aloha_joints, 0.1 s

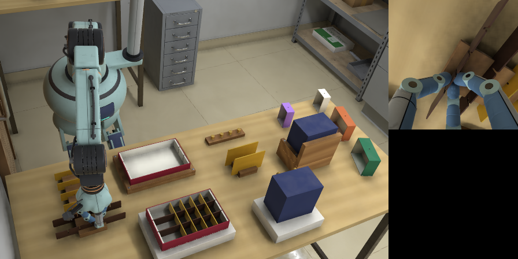R joints 15 47 58 3 65 166, 608 -169 36, 1 0 -100, -100 3 -1, 3, tips 0 -12 147, 8 5 147, -7 4 147. Torso joints 229. Camera 1320 -321 1067, -63 38 -68, 44 89 10
[0.265, 0.822, 1.014, 0.048, 1.135, 2.889, 0.02, 0.000, -0.012, 0.147, 0.008, 0.005, 0.147, -0.007, 0.004, 0.147, 0.229]

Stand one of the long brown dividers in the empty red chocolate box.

[0.265, 0.823, 1.013, 0.048, 1.135, 2.889, 0.00, 0.000, 0.001, 0.141, -0.007, -0.004, 0.137, 0.007, -0.004, 0.137, 0.229]
